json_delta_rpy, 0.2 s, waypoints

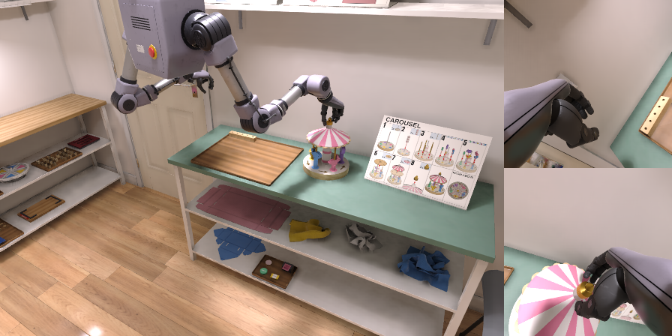R 556 -362 252, 0 -1 -100, 99 -12 0, 44, tips 15 17 124, 23 77 125, 5 76 125, -11 40 66, -27 37 59. L 382 303 305, 36 12 -92, -93 13 -35, 25, tips 15 -27 124, 22 -67 125, 5 -67 125, -11 -40 66, -27 -37 59. Base. Camera -674 -1148 885, 58 62 -52, 71 -70 -4

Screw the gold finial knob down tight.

{"right": {"position": {"x": -0.7, "y": -0.6, "z": 0.0}, "rotation": {"roll": 0.1, "pitch": 0.0, "yaw": -0.1}, "grip": 0.43, "thumb": {"thumb_x": 0.0, "thumb_y": 2.5, "thumb_z": 0.0}, "index": {"index_x": 0.0, "index_y": -3.5, "index_z": 0.0}, "middle": {"middle_x": 0.0, "middle_y": -3.0, "middle_z": 0.0}, "ring": {"ring_x": -0.1, "ring_y": 0.0, "ring_z": 0.1}, "little": {"little_x": -0.2, "little_y": -0.1, "little_z": 0.0}}, "left": {"position": {"x": 0.0, "y": 0.1, "z": 0.1}, "thumb": {"thumb_x": -0.1, "thumb_y": 0.6, "thumb_z": 0.0}, "index": {"index_x": -0.5, "index_y": -0.1, "index_z": 0.0}, "middle": {"middle_x": 0.0, "middle_y": -0.5, "middle_z": 0.0}, "ring": {"ring_x": -0.1, "ring_y": 0.0, "ring_z": 0.1}, "little": {"little_x": -0.3, "little_y": 0.1, "little_z": 0.1}}, "base": {"forward": 0.0, "left": 0.2, "turn_left": 0.0}}
